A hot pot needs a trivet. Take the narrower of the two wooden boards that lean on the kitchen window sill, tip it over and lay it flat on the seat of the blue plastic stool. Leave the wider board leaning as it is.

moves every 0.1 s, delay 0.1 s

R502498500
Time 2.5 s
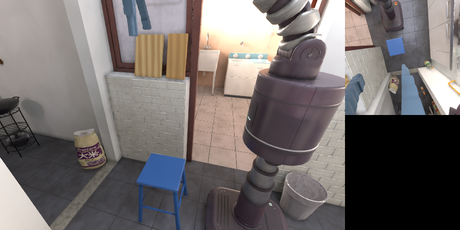C529 R459510424500600500472500404116e516435419

R505500506501498501500
R512504515501496502500
R520507523502493503500
R524508529503491504500
R527510533504491504497
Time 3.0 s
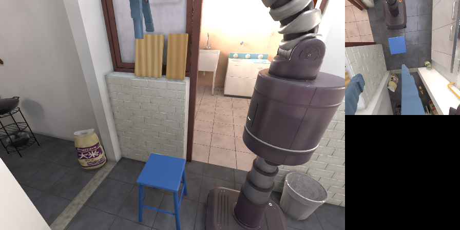C529 R464513431496600502480501402116e523430421

R529511537504490504500e530487508
R531512539505488504495
R533514542506488504500
R532513541506487505500
R533514542507486504500
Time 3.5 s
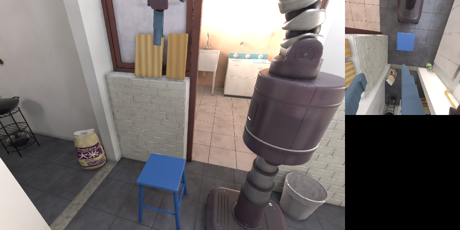C529 R480522453487599508501508400111e541423427

R533514542508486504497
R532515542508486504500
R532514542509486504500
R531514542510485503500
R530514542510485503496
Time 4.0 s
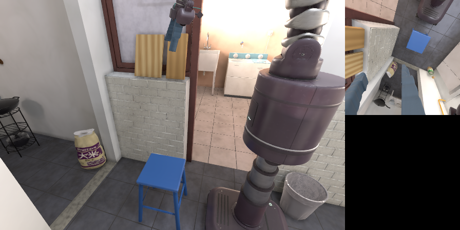C529 R497531477474595516526523406108e559422440

R530514542511485504500
R528513542511485504500
R527513539512486503500
R525513538512486504497
R524513536512486503500
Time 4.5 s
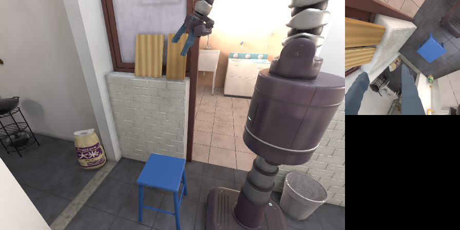C529 R512539500461588526549544425101e577427456

R523511536513487503500
R522511534513487503500
R521510533514487503496
R519508533514487503500
R518508531514488503500
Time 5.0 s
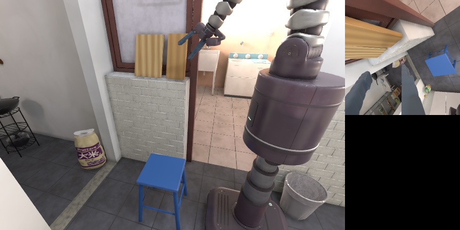C529 R524546520449578535563562453097e593437470

R518509529515489502500e519520521
R516508527516489502497e515520519
R515506528516489502500e510519519
R514507527516490502500e505519519
R512507525516491502500e498519519
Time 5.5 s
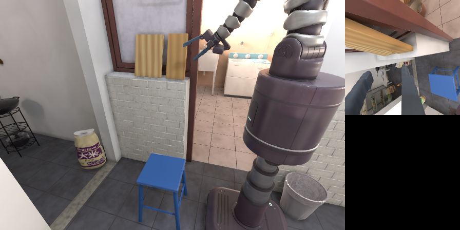C529 R532551536437566542567573487094e604448482

R511506524517491502496e495520518
R510506522518491501500e494523518
R509505522518492501500e496525518
R508504520518492501500
R507504519518493501497
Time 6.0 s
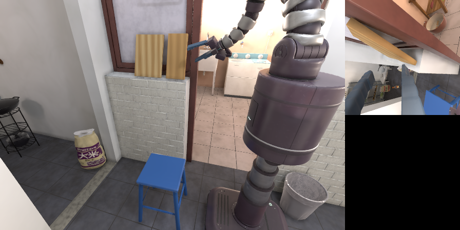C529 R537555549428550548565572522090e604458492

R505502518519494501500
R503502517519494501500
R502502516519494500500e503531518
R501501515519495500496
R500501513519496500500
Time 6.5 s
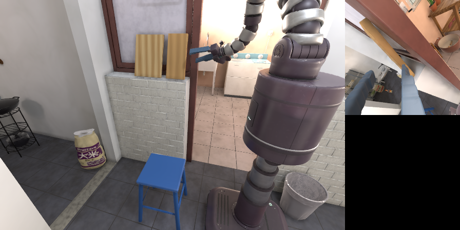C529 R539557559422533552561559553084e604473500

R498500511520496500500
R498500510520496500500
R496500508519497500500
R495498507517498500500
R496499504514499499497
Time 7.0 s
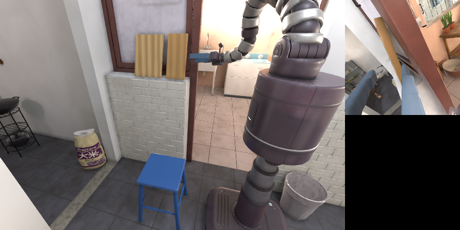C529 R537558565418515555556536575083e604488506

R497499502510499500500
R498498501507499500500
R499498500504500500500
Re504503503
hold
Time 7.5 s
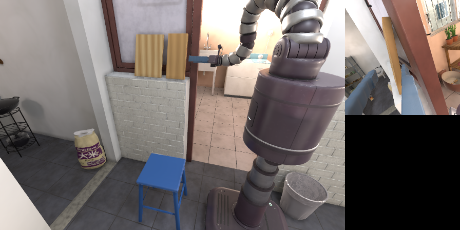C529 R535558566417508555555524580080e603495508

hold
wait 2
R501498498
R501497497
hold
hold
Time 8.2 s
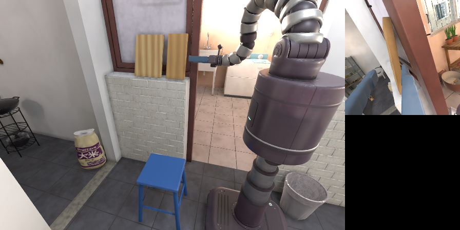C529 R536558566417508555556525579080e604495508

hold
R492499504
R483499509501500500500
R474499514
R469499517
R467499518
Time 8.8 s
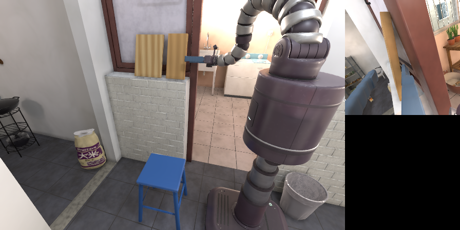C529 R527558571417507555555524580080e599496509

R469499518
R472497516
R476499512500501499486
R481497508
R485497503500501500479
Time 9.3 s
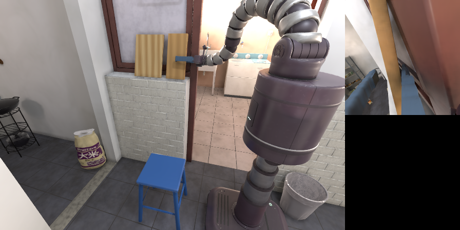C529 R511559580417507555555524580071e588500512

R489497493
R491496485500501500490
R490495480
R489495480501500500488
R489495481
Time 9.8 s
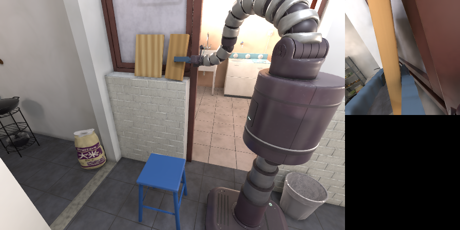C529 R505559574417508556556524580043e581499509

R491496483
R496497489
R498497496500500500500
R500496500
R501496500500500500465
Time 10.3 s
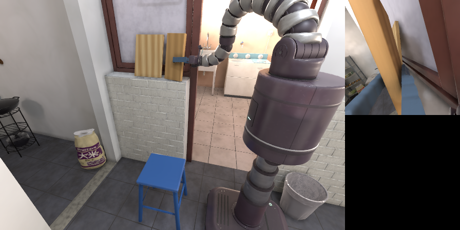C529 R502558569417508555555524580035e576498505

hold
R501497498
hold
hold
hold
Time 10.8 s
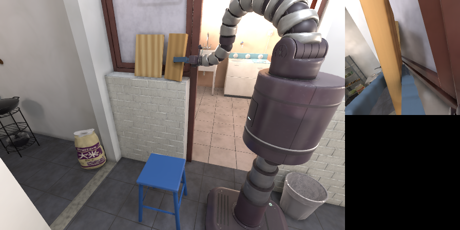C529 R502558569417508555556523580029e576497505

R500496497
R499489494
R498482490
R496479486
R495483483
R496488489
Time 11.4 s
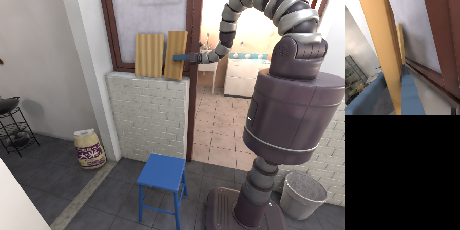C529 R501554564417509555556524579029e573492501

R498491497e504500504
Re507501506
hold
hold
hold
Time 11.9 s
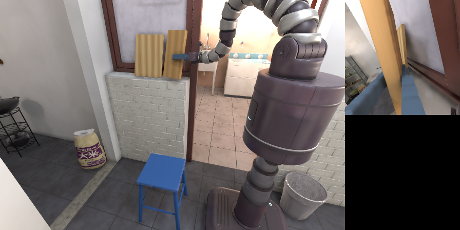C529 R501552563417509555556524580029e573490500

hold
R501495499
R501494498501500502500
hold
hold
R500497499
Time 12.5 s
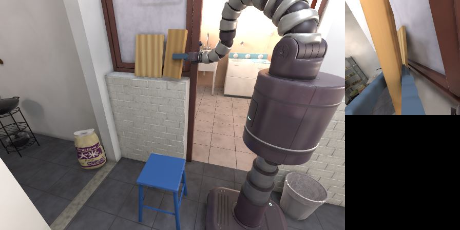C529 R500552563417507555555524580029e573491500

hold
R499497493498499501500
R497498483494497501500
R493502470491496502500
R489508456487494503500
R486516448485493502500
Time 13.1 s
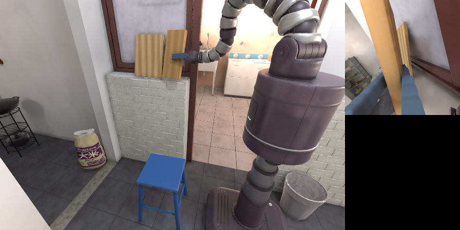C529 R499552557415511552552531579029e572488498

R485520447486493501500
R486524447487494500500
R488526449487494500500
R488526449487494500500
R489528450488494500500
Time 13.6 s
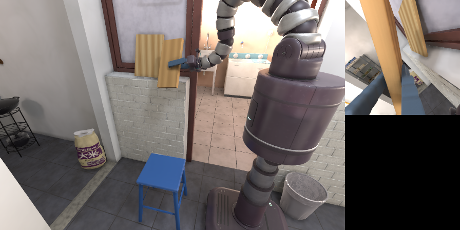C529 R492564529410521539544552573029e564490489

R489530450488494499500
R489531451488495499500
R490529453489495499500
R491530453489495498500
R491531455489495498500
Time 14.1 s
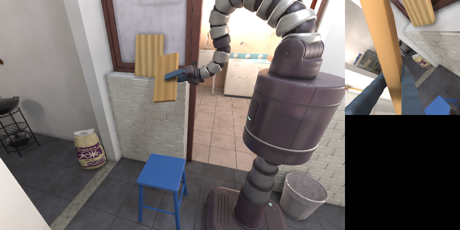C529 R485582503408529525539567563029e554501482

R491532455489496498500e499524509
R491532456489496498500
R491536453488494498500
R492537454488495498500
R495534458489497497500e489528493
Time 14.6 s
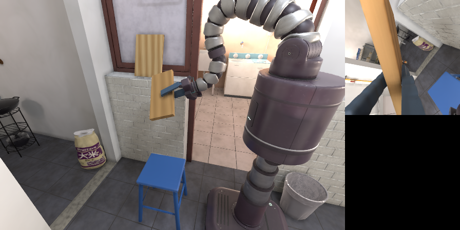C529 R480602480408538511538578550029e548515480

R495537459489497497500
R495538461489496497500
R495539462488497496500
R496539463488498495500
R497541466488498495500
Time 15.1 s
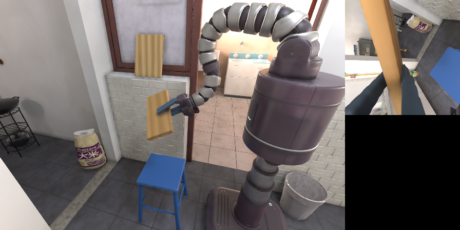C529 R475624459411545496541585534029e541532475

R499544470487498495500
R501541476487499495500
R503535483489499494500
R502525491492500496500
R504518496495501497500
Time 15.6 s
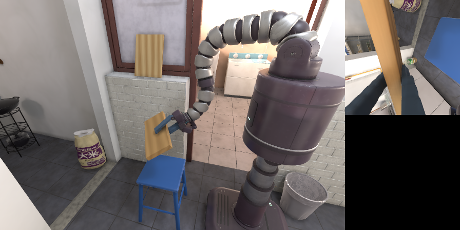C529 R473649444416551480549586514029e539551473

R504509498497501498500
hold
R501497500
hold
hold
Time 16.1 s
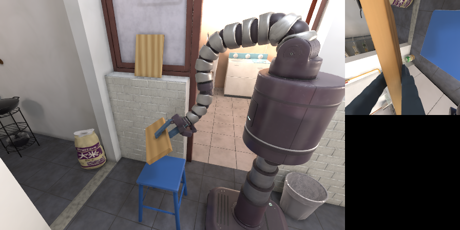C529 R473655443418553477553585508029e540555474

hold
R501497500
R501498501
hold
hold
hold
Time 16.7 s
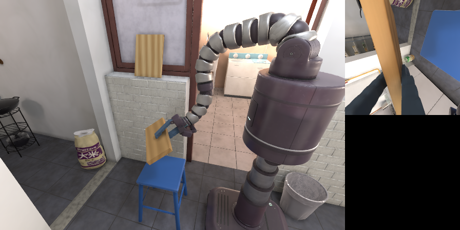C529 R473655444418553477553585508029e540556474

hold
R501498500
R501501499e498504499
R501506499e498509499
R501512498e499514499
R501516500e500520500
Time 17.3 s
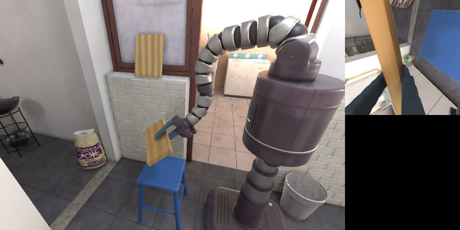C529 R473659444418553477553585509029e540558474

R501521500e501524500
R501520499e501523500
R502518499e501521499
R502514498e501517500
R500513500e501515501
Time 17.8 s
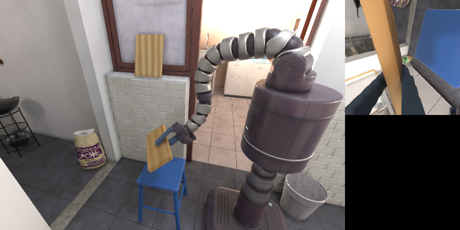C529 R474671443418553477552585509029e540570473

R501515499e500518500
R501516500e501519501
R501515500e501518501
R501516500e500519500
R501516499e500519500
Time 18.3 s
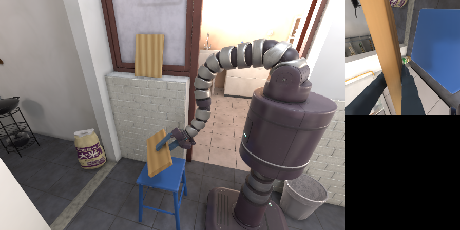C529 R473681444418553477553585509029e540580474

R501517499e500519500
R501517500e500520501
R501519500e501522501
R501518500e501521500
R501515500e500518500
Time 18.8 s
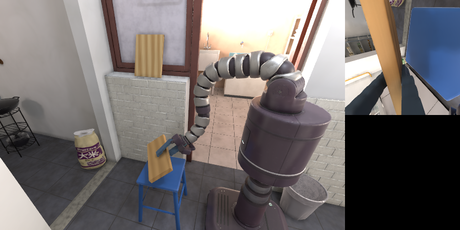C529 R474693444418553477553585509029e540592474

R501515499e500518500
R501518499e500520500
R500517500e501521501
R501517500e501520501
R501514500e499518500
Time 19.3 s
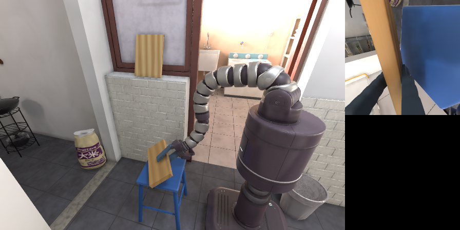C529 R473703444418553477553585509029e540603474

R501510500e499513501
R500505500e499509500
R500500499e500504500
Re500501500
hold
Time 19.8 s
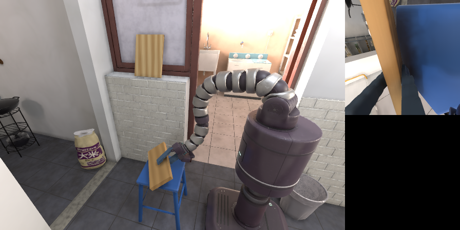C529 R474708444418553477553585509029e539609474

hold
R499500500
R497505499500500500540
R498504499500500500540
R501500499500500501540
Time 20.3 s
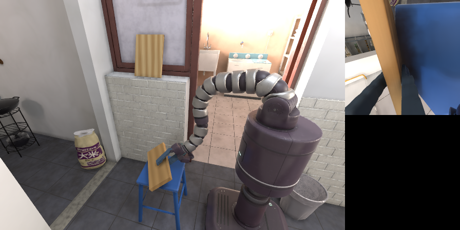C529 R472710443419553477553585509035e539610473

R502498500500501500535
hold
R501499499
R502499499
R507501501502501498500
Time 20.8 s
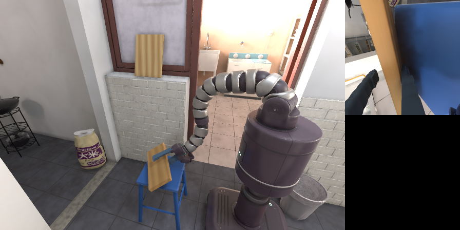C529 R473710443418553477552585508078e539611473

R514503502503502497500
R521504503503503496500
R525505504503504495500
R527504503503503496500
R526503503503502496500
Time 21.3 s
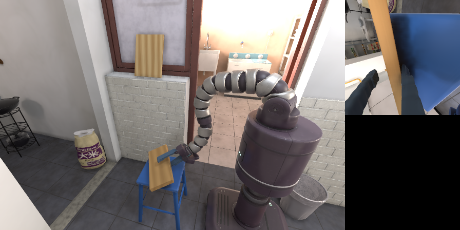C529 R483714445421559484558581509078e541610472

R527502505502501496500
R527501504501501496500
R527498504501500495500
R527494504501500495500
R525487504501500494500
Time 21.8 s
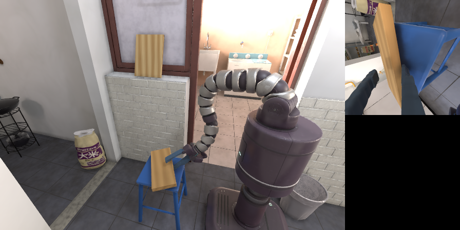C529 R497715448425565487564576511078e548609476

R524480502501500493500
R522471503501499494500e504463509
R524464503500499494500e506458510
R524462504500499495500
R522463502500499496500
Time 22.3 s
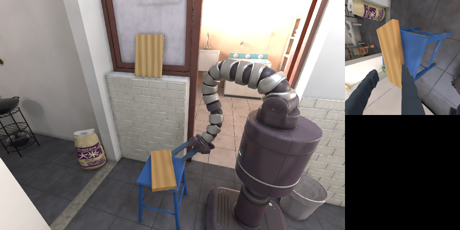C529 R511701450433574490573568512078e553592481

R518467501500499497500
R514474501499499498500
R508486500e509485507
R503495499
hold
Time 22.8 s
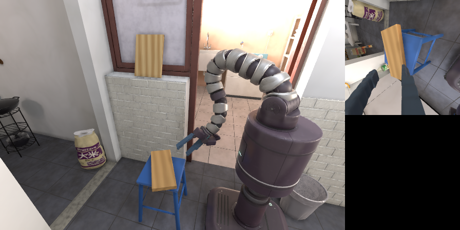C529 R518688451436576489575565513078e557575483

R500498499500500500500
hold
hold
hold
hold
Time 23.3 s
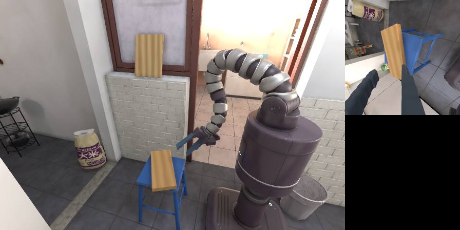C529 R518688451436576489575565513078e557575484

hold
hold
hold
hold
hold
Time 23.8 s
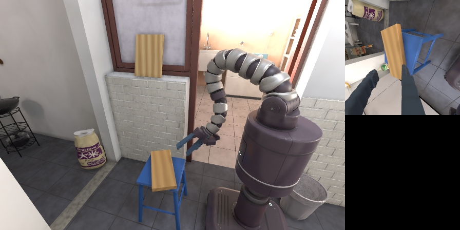C529 R518688451436576489575565513078e557575484

done
